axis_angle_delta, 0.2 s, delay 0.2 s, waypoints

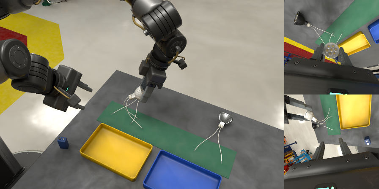R 447 178 180, 15 54 -83, 2 -84 -54, 46. L 572 321 129, -26 -25 -93, 53 -85 8, 49. Camera 837 -205 751, -31 61 -73, 89 46 1

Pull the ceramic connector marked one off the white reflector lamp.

right position: 0.0 -0.1 0.0
left position: -6.2 -10.8 2.0; rotation: 0.10 0.11 -0.99 36.0; gripper: 4.2
